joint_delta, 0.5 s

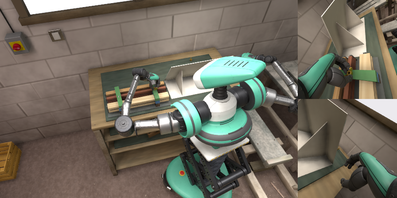R joints 118 134 -92 132 115 -48 -30, 371 -421 139, 38 14 -91, 86 31 41, 38, tips 15 20 124, 24 73 125, 7 73 125, -10 40 66, -21 39 59. L joints 85 74 -59 118 111 -73 -29, 446 200 124, 0 0 -100, -32 95 0, 9, tips 16 -35 124, 23 -60 125, 6 -58 125, -10 -43 56, -22 -41 51. Torso joints 176. Base. Camera -438 597 1141, 60 -24 -76, -41 -91 -4

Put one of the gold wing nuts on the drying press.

R500500500501500500501501t500500500i500500500m500500500r500500500l500500500 L499470511457544451403491t501486495i499509497m500506497r500501500l501501500 B500500500
